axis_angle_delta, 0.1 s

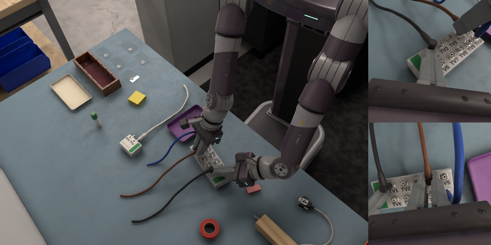R 577 -25 861, 35 -12 -93, -33 -94 0, 12. L 595 74 848, 37 -75 -54, -90 -43 -2, 0. Camera 982 383 1838, -38 -43 -82, -66 75 -9

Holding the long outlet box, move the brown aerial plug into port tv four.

right position: 0.1 0.0 0.1; rotation: 0.32 0.91 -0.27 0.2; gripper: 0.0
left position: -0.6 -0.2 -1.6; rotation: 0.63 0.78 -0.01 2.1
